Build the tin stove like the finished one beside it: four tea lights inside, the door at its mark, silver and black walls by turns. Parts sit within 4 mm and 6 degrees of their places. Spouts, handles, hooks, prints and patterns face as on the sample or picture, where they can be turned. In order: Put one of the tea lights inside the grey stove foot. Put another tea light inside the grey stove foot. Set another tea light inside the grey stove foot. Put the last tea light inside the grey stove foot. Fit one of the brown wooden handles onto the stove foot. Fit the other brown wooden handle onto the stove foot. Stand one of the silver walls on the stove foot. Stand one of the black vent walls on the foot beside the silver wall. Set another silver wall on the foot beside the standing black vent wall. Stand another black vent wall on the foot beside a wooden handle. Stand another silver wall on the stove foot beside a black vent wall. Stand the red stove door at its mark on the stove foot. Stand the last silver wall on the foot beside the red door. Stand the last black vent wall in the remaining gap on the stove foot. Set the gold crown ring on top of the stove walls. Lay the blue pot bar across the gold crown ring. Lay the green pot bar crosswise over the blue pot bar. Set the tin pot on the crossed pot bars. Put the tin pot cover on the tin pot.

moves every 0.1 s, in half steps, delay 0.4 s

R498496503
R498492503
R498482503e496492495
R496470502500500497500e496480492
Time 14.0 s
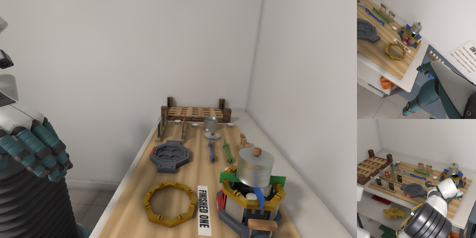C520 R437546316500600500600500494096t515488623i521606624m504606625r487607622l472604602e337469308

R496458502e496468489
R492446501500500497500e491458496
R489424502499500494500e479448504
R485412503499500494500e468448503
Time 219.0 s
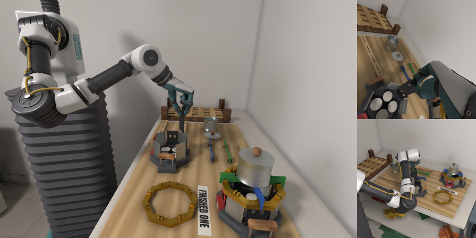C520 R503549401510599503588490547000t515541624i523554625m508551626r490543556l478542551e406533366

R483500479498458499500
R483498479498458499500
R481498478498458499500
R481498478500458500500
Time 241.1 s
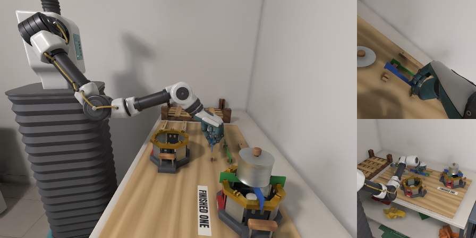C520 R533576404509600499599491491000t515539624i523553625m506552625r490542556l478542551e427548411

R393484479
R393488479499502502500
R402490481
R412492483
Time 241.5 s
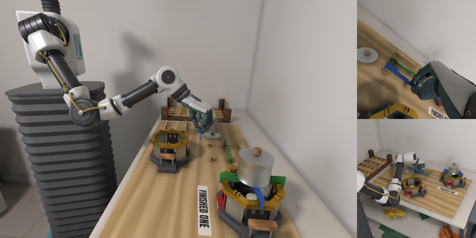C520 R517564400509600499599491491000t515539624i523553625m506552625r490542556l478542551e415552398

R436504489
R462518497
R484520501502500501500
R496510502
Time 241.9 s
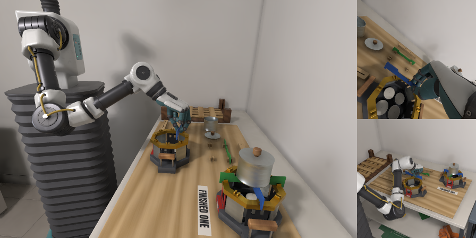C520 R500562397509600498599491491000t515539624i523553625m506552625r490542556l478542551e402551384

hold
hold
hold
hold
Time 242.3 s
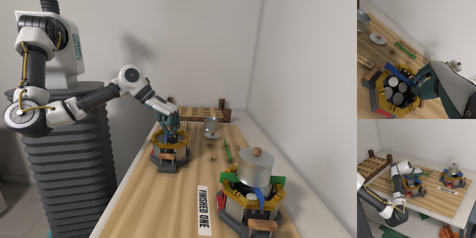C520 R493565395509600499599491490000t515539624i523553625m506552625r490542556l478542551e392546373

hold
R502498504
hold
R502498504
hold
R500496503
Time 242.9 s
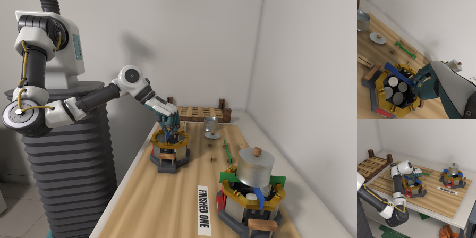C520 R493566395509600499599491491000t515539624i523553625m506552625r490542556l478542551e392546373

Rt500515495i499495498r499501499
R500498503500498500500
R499500502501494498500
R499502502501490498500
R499504502501488498500
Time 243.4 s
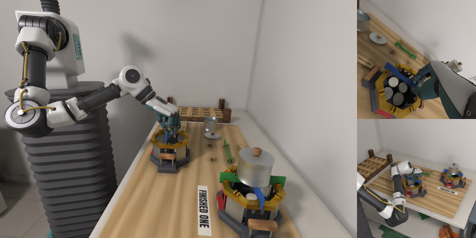C520 R493566395509600499599491490000t515539624i523553625m506552625r490542556l478542551e392546374

R498504503501490498500
hold
R499498502500498500500
R500496503
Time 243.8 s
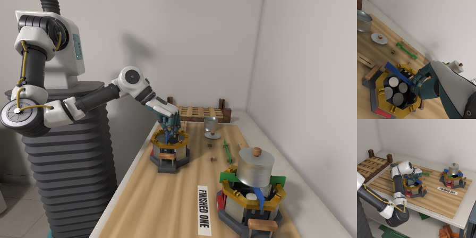C520 R493566395509600500599491495000t515540624i523554625m506552625r489543556l478542551e391544371

hold
hold
R500498503500498500500
R500498503502496501500
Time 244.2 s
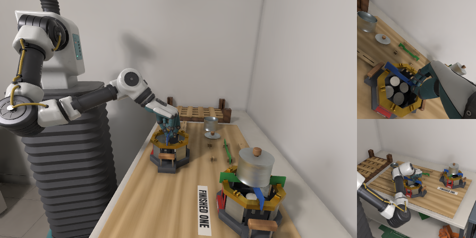C520 R493567395510600501599490498000t515540624i523554625m506552625r489543556l478542551e390542369

hold
hold
hold
R500502503
R499506502
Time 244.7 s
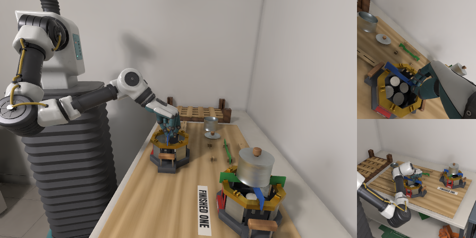C520 R493567395509600501600491500000t515540624i523554625m506552625r489543556l478542551e390542369

hold
hold
hold
R500502503501500498500
